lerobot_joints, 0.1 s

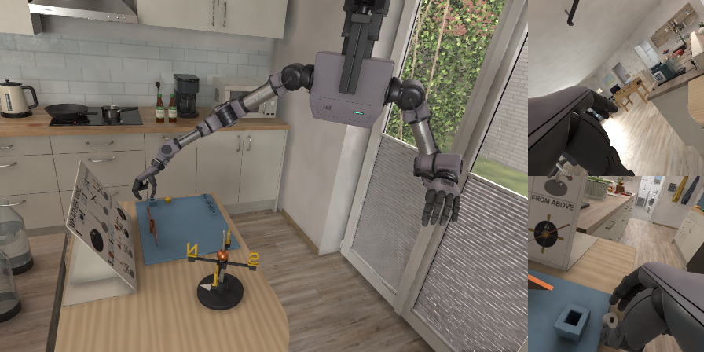R joints -2 53 43 94 -25 -5, 329 -748 25, 29 27 -92, 62 -78 -3, 34, tips 15 23 125, 23 72 125, 5 71 125, -11 40 66, -27 38 60. L joints -8 32 133 20 -50 15, 499 313 332, 54 -9 -84, -82 16 -54, 96, tips 15 12 123, 26 -105 124, 5 -106 125, -16 -106 122, -40 -102 103. Torso joints 670. Base. Camera 1372 87 765, -87 -25 -42, -33 94 11
{"right_j1.pos": -2.3, "right_j2.pos": 53.1, "right_j3.pos": 42.8, "right_j4.pos": 94.5, "right_j5.pos": -25.3, "right_j6.pos": -4.8, "right_grip.pos": 35, "right_thumb_x.pos": 15.2, "right_thumb_y.pos": 22.8, "right_thumb_z.pos": 124.7, "right_index_x.pos": 22.7, "right_index_y.pos": 71.5, "right_index_z.pos": 125.3, "right_middle_x.pos": 5.0, "right_middle_y.pos": 71.1, "right_middle_z.pos": 125.1, "right_ring_x.pos": -11.3, "right_ring_y.pos": 40.4, "right_ring_z.pos": 66.2, "right_little_x.pos": -27.0, "right_little_y.pos": 37.6, "right_little_z.pos": 59.8, "left_j1.pos": -8.0, "left_j2.pos": 31.7, "left_j3.pos": 133.1, "left_j4.pos": 19.7, "left_j5.pos": -50.1, "left_j6.pos": 14.9, "left_grip.pos": 100, "left_thumb_x.pos": 15.0, "left_thumb_y.pos": 12.0, "left_thumb_z.pos": 123.1, "left_index_x.pos": 25.9, "left_index_y.pos": -105.5, "left_index_z.pos": 124.4, "left_middle_x.pos": 5.0, "left_middle_y.pos": -106.2, "left_middle_z.pos": 125.3, "left_ring_x.pos": -16.1, "left_ring_y.pos": -106.3, "left_ring_z.pos": 121.7, "left_little_x.pos": -39.7, "left_little_y.pos": -102.0, "left_little_z.pos": 103.2, "t1.pos": 670.0, "forward.pos": 0.0, "left.pos": 0.0, "turn_left.pos": 0.0}

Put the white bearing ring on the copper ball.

{"right_j1.pos": 0.9, "right_j2.pos": 52.2, "right_j3.pos": 38.4, "right_j4.pos": 96.9, "right_j5.pos": -26.7, "right_j6.pos": -10.6, "right_grip.pos": 35, "right_thumb_x.pos": 15.3, "right_thumb_y.pos": 22.6, "right_thumb_z.pos": 124.8, "right_index_x.pos": 22.6, "right_index_y.pos": 71.7, "right_index_z.pos": 125.7, "right_middle_x.pos": 5.0, "right_middle_y.pos": 71.7, "right_middle_z.pos": 125.6, "right_ring_x.pos": -11.3, "right_ring_y.pos": 40.4, "right_ring_z.pos": 66.3, "right_little_x.pos": -27.0, "right_little_y.pos": 37.4, "right_little_z.pos": 59.5, "left_j1.pos": -8.1, "left_j2.pos": 31.9, "left_j3.pos": 133.1, "left_j4.pos": 19.7, "left_j5.pos": -50.0, "left_j6.pos": 15.0, "left_grip.pos": 100, "left_thumb_x.pos": 15.0, "left_thumb_y.pos": 12.0, "left_thumb_z.pos": 123.1, "left_index_x.pos": 25.9, "left_index_y.pos": -105.4, "left_index_z.pos": 124.4, "left_middle_x.pos": 5.0, "left_middle_y.pos": -106.2, "left_middle_z.pos": 125.3, "left_ring_x.pos": -16.1, "left_ring_y.pos": -106.3, "left_ring_z.pos": 121.7, "left_little_x.pos": -39.7, "left_little_y.pos": -102.0, "left_little_z.pos": 103.2, "t1.pos": 670.0, "forward.pos": 0.0, "left.pos": 0.0, "turn_left.pos": 0.0}
